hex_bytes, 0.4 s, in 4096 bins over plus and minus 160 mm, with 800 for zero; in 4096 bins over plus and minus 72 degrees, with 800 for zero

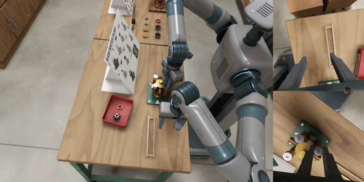R 207 817 580, 0 100 0, 37 0 -93, 24. L 188 772 336, 0 100 0, -100 0 8, 67. Base. Camera 944, 5 83 55, 100 -6 0

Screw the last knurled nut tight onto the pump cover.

7FF7F9801804808B10FFF8008008008008008007AA800800800
